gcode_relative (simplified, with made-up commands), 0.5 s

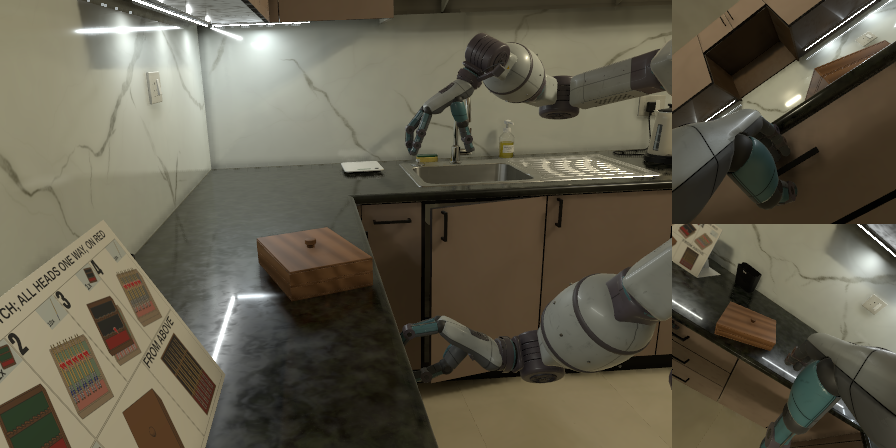R 677 -332 1066, 0 0 -100, 100 0 0, 119, tips 21 -14 152, 30 130 154, 6 130 154. L 838 116 720, 87 1 -50, -50 0 -87, 44, tips 21 -26 153, 33 -90 154, 9 -91 154. Base. Camera 993 1082 1284, -3 -96 -28, -100 4 -4

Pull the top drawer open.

T2 G91 G1 X7.5 Y0.1 Z-5.0 A-0.1 B0.1 C-0.1 S44.3
T2 M100 (index) 0.5 -1.0 0.2
M100 (base) -0.4 0.1 0.0
